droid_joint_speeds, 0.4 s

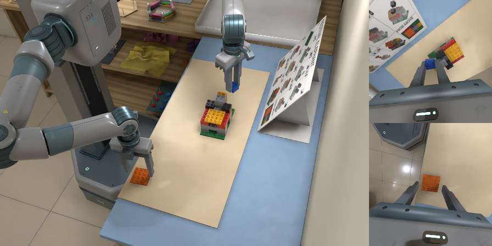R joints 96 70 -110 124 -97 77 -46, 466 -387 50, 0 0 -100, 98 19 0, 78. L joints 96 15 -94 82 96 -89 45, 654 17 158, 0 0 -100, -38 -93 0, 30. Torso joints 646. Camera 1011 -942 1142, -34 56 -76, 90 43 -8

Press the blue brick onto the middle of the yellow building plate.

[0.00, 0.00, 0.00, 0.00, 0.00, 0.00, 0.00, 0.39, 0.02, -0.24, 0.03, -0.06, 0.03, -0.01, 0.86, 0.84, 0.000]
